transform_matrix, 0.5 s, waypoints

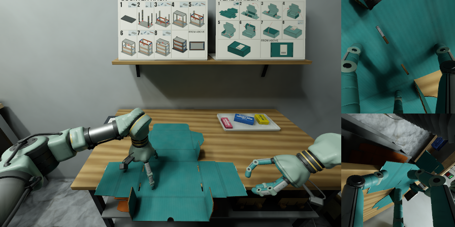R 407 -284 69, 6 68 -73, -5 73 68, 44, tips 0 -30 146, 25 15 147, -25 15 147. L 504 106 15, 0 0 -100, 1 100 0, 142, tips 0 82 147, 71 -41 147, -71 -41 147. Base. Head 0 31. Camera 113 -2 520, 86 0 -52, 0 -100 0
right matrix: -0.997 -0.048 0.064 0.407 0.009 0.729 0.685 -0.284 -0.080 0.683 -0.726 0.069; gripper: 0.044; thumb: 0.000 -0.030 0.146; index: 0.025 0.015 0.147; middle: -0.025 0.015 0.147
left matrix: -1.000 0.005 -0.001 0.504 0.005 1.000 -0.001 0.106 0.001 -0.001 -1.000 0.015; gripper: 0.142; thumb: 0.000 0.082 0.147; index: 0.071 -0.041 0.147; middle: -0.071 -0.041 0.147
base: 0.000 0.000 0.000
head: -0.002 0.540

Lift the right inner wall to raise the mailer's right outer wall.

right matrix: -0.997 -0.047 0.064 0.410 0.009 0.729 0.685 -0.263 -0.079 0.683 -0.726 0.028; gripper: 0.081; thumb: 0.000 -0.048 0.146; index: 0.042 0.024 0.147; middle: -0.042 0.024 0.147
left matrix: -1.000 0.007 0.004 0.504 0.007 1.000 0.000 0.106 -0.004 0.000 -1.000 0.006; gripper: 0.133; thumb: 0.000 0.079 0.148; index: 0.064 -0.038 0.149; middle: -0.067 -0.040 0.148
head: 0.001 0.543
